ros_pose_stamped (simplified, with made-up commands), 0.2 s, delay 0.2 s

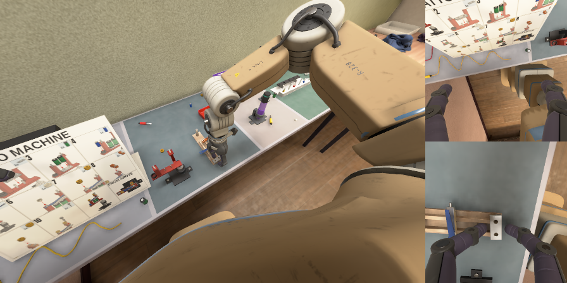R 347 -154 843, 0 0 -100, -98 -21 0, 25, tips 0 -21 146, 0 20 147. L 283 300 1165, 0 0 -100, 0 -100 0, 126, tips 0 75 146, 0 -74 147. Base. Camera 89 -27 1358, 55 -23 -81, -38 -92 0
right_pose: {position: {x: 0.3474, y: -0.1543, z: 0.8430}, orientation: {x: -0.777, y: 0.630, z: 0.000, w: 0.001}}
right_gripper: {position: 0.0248}
right_thumb: {thumb_x: 0.0000, thumb_y: -0.0211, thumb_z: 0.1459}
right_index: {index_x: 0.0000, index_y: 0.0204, index_z: 0.1467}
left_pose: {position: {x: 0.2833, y: 0.2997, z: 1.1654}, orientation: {x: -1.000, y: 0.000, z: 0.001, w: 0.000}}
left_gripper: {position: 0.1261}
left_thumb: {thumb_x: 0.0000, thumb_y: 0.0746, thumb_z: 0.1460}
left_index: {index_x: 0.0000, index_y: -0.0740, index_z: 0.1466}
base: {forward: 0.0000, left: 0.0000, turn_left: 0.000}

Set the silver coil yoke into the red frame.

right_pose: {position: {x: 0.3480, y: -0.1545, z: 0.8429}, orientation: {x: -0.777, y: 0.630, z: 0.000, w: 0.001}}
right_gripper: {position: 0.0119}
right_thumb: {thumb_x: 0.0000, thumb_y: -0.0139, thumb_z: 0.1460}
right_index: {index_x: 0.0000, index_y: 0.0134, index_z: 0.1468}
left_pose: {position: {x: 0.2832, y: 0.2996, z: 1.1654}, orientation: {x: -1.000, y: 0.000, z: 0.000, w: 0.000}}
